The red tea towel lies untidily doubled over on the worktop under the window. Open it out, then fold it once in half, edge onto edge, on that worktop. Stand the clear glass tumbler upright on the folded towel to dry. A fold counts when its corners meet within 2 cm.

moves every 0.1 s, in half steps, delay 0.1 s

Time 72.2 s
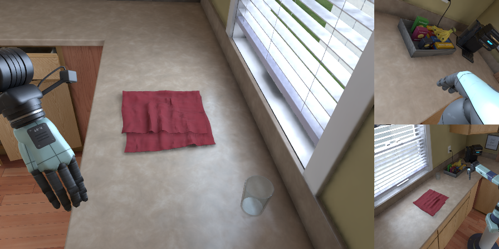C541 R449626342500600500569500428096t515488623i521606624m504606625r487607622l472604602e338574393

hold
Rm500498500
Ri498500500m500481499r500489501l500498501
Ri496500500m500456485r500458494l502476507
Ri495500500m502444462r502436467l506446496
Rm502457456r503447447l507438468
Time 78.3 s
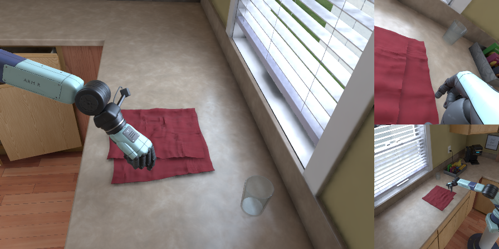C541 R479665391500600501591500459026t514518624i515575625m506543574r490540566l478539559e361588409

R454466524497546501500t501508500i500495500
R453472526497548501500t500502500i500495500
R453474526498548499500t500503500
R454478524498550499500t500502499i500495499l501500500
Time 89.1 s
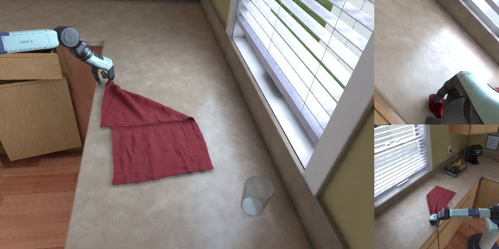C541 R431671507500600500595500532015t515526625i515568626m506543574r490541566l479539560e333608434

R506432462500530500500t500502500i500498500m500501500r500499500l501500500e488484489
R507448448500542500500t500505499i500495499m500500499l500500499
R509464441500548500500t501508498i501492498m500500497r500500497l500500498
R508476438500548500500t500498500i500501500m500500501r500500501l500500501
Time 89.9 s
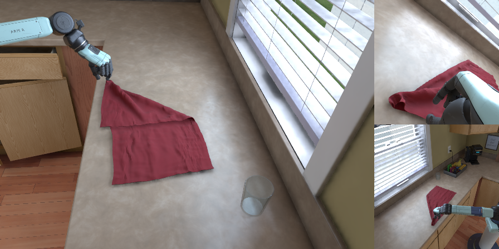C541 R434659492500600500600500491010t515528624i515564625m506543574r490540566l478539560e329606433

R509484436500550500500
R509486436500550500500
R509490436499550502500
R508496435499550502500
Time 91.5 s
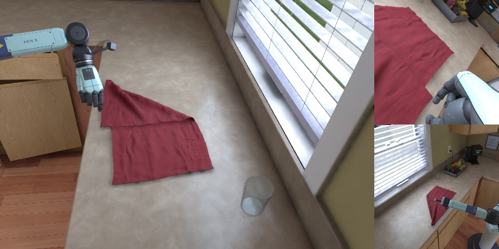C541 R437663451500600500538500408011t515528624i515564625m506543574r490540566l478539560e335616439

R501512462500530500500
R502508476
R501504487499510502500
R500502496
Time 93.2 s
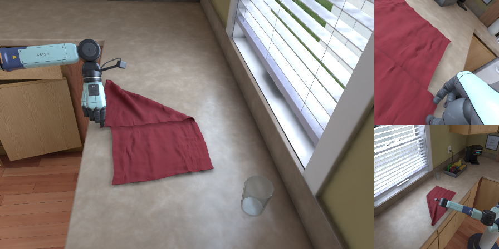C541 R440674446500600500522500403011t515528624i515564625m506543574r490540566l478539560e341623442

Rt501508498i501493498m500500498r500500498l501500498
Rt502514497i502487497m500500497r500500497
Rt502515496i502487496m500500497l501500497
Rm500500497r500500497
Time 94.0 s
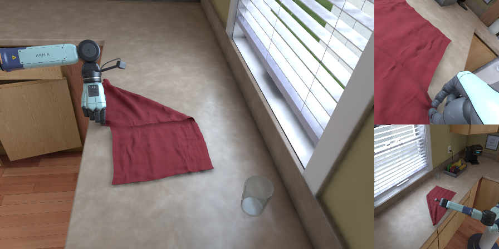C541 R440675446501600500522500403000t516539621i517554623m506544569r490540561l479539555e340623442

Rm500500497r500501497l500500498
Rm500500497l500501498
Rt501509498i502492498m500500497r500501498l500501498
Rm500501498r500501498
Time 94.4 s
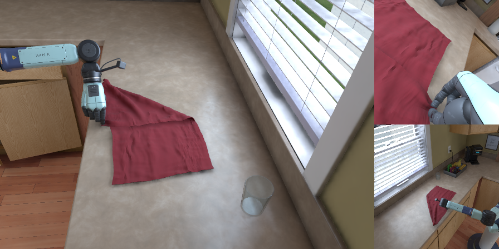C541 R441675446501600500522500403000t516539622i517553623m507544565r490540558l479540553e340623442

Ri501492497m500501498r500501499l500501499
Rt501510497i501490496
Rt501511496r499502499l500501499
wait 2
R501494503
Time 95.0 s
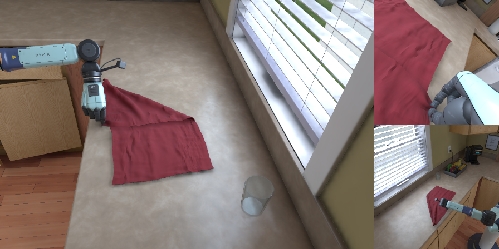C541 R441675446501600500522500403000t516539623i517553624m507545563r490543556l478542551e340623442

R503480506499500502500
R511462518499492502500
R517446526499484502500
R520444530500480500500e517476487
R518450529500478500500
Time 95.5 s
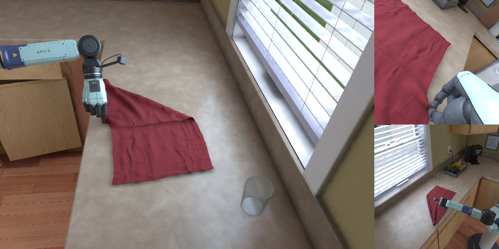C541 R442670448500600500525500403000t516539623i517553624m507545563r490543556l478542551e342622442

R512466523
R508482514500490500500
hold
hold
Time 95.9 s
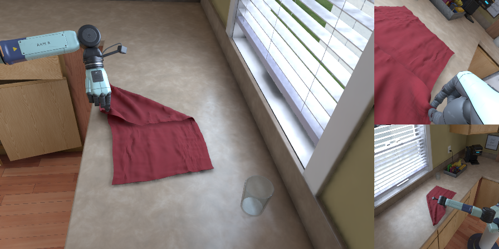C541 R444664452500600500534500406000t516539623i517553624m507545563r490543556l478542551e344619440

hold
R508484514501490498500
R517468531502478497500
R527448548503466495500
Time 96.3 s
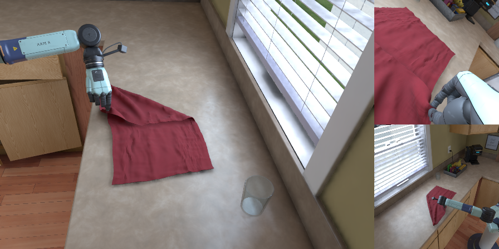C541 R444663453500600500536500407000t516539623i517553624m507545563r490543556l478542551e344619440

R534436561504458493500
R539426569503452490500
R541422572503450490500
R543422573503448490500
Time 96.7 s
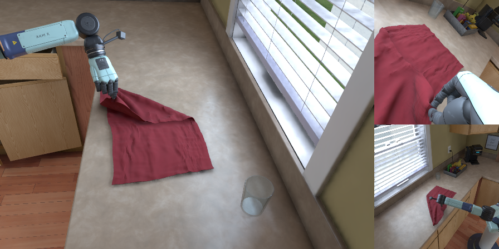C541 R449655461503600501554500416000t516539623i517553624m507545563r490543556l478542551e346616438

R543422573505450491500
R541422572506448490500
R542422571506448490500
R541422572504448489500
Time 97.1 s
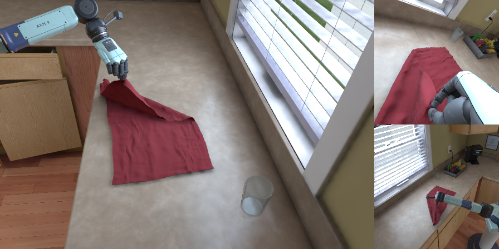C541 R456642473507600505575498433000t516539623i517553624m507545563r490543556l478542551e352614436

R543426573504450489500
R543444573504450489500
R545470574504450486500
R544510576503450483500
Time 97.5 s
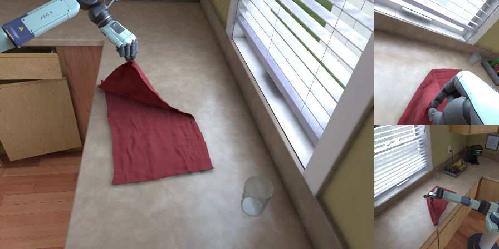C541 R463631484510599509590495456000t516539623i517553624m507545563r490543556l478542551e360612432

R544542576504452481500
R544566576503452479500
R545576577504452477500e490522517
R545580577504454477500
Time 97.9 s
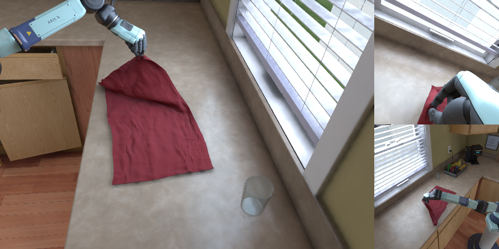C541 R470634496516598514597487481000t516539623i517553624m507545563r490543556l478542551e363615433

R545582577504454477500
R545584577504454477500
R545584574504452477500
R546584575504452477500
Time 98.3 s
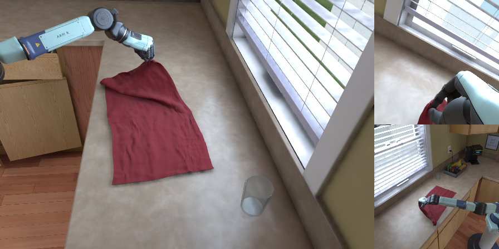C541 R477646509523595520597475506000t516539623i517553624m507545563r490543556l478542551e364620435

R547584574504454477500
R545582570504458477500
R541578565506462478500
R535570555509470480500
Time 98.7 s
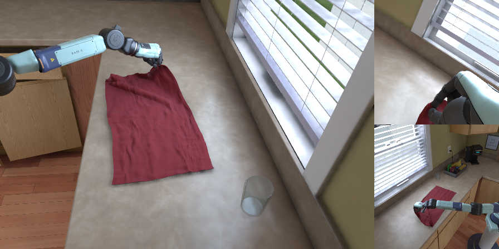C541 R484659521528592528589464529000t516539623i517553624m507545563r490543556l478542551e372628436

R529562545511480481500
R522554534513488485500
R516544528512494486500
R511532518
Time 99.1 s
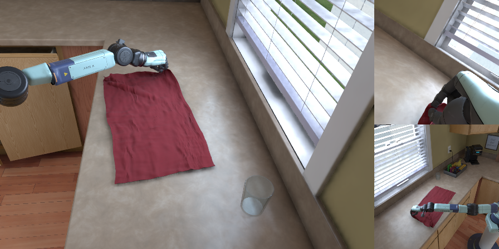C541 R489668529533587537580453538000t516539623i517553624m507545563r490543556l478542551e378637435

hold
R502508504504500498500
hold
hold
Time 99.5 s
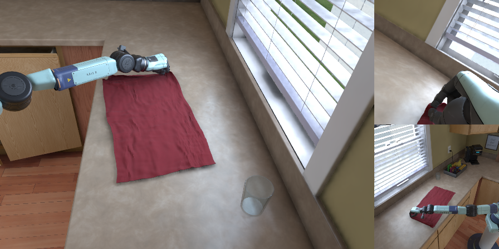C541 R491672531536584540577449537000t516539623i517553624m507545563r490543556l478542551e379640436

hold
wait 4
R500496500
R500494500t500507497i501493497m500500502r500500501l500500501
R500492500t500498500i500503500m500500504r501497503l500500503
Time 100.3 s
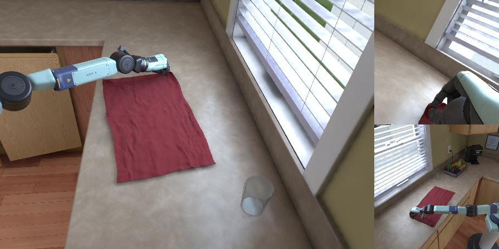C541 R491672531536584541577448537000t516539623i517553624m507545563r490543556l478542551e379640436

Rt499489502i498512502m500500507r500498508l500499505
Rt499487502i498514502m500499509r500498509l501498505
R500496500
R498480503t500494500i499506500r500500502l500500502
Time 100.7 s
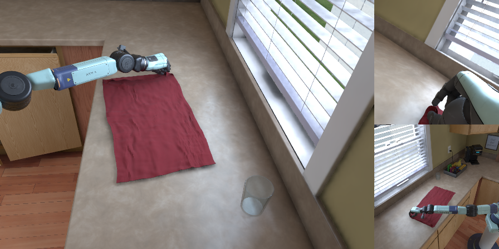C541 R491671531536584541577448537007t515532624i516563625m507544569r490540563l478541555e379640436

R492462507497498501500i500502500m499500502r500500501l500500502
R477444503493496505500
R465436496486492508500
R461442491483490509500l501500501
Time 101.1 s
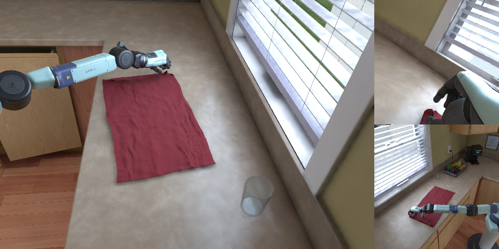C541 R490667532536584540577449538015t515526624i515568626m506544574r490540566l478540558e379638435

R466456492484490507500
R476474493l501499501
hold
hold
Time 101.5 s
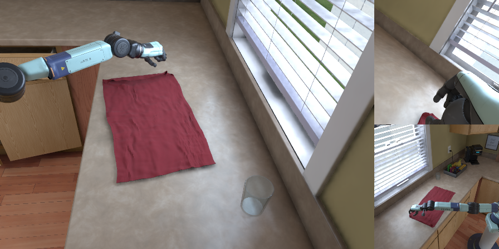C541 R484659530531589535577456545015t515526624i515568626m506544574r490540566l479540559e377631434

hold
hold
R496500495497492498500t500504501i500495500e493494500
R490502490491484495500e487480499
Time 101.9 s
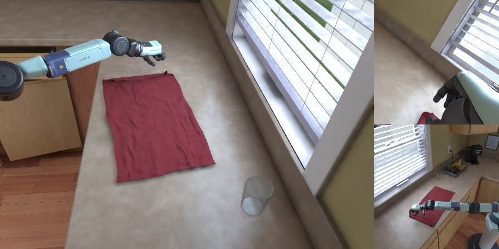C541 R483659530530589534577456546015t515526624i515568626m506544574r490540566l479539559e377630434

R483504481486472492500t500504500i500494500e483462493
R477506475483464490500i500497499e485450487
R472506472478460490500t501508498i501492498m500500499r500500499l500500499e488448481
R468506472478456487500t500503499i500496499m501500500r500501500l500500501e489452482
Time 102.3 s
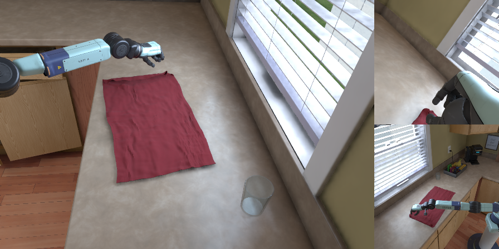C541 R482659528529590532570457557008t515530624i516562626m506544574r490540566l479539559e375626433

R468506472478456487500t501508498i501492498m500500498r500501498l500500499e490460485
R468506472478454487500t501511497i502489497m500500497r500500497l500500497e491470488
R468506472478454487500t501512496i502489496r500500497l501500497e491478492
R469506470476454486500t499494502i499508502m500500502r500500502l500500501e490486497
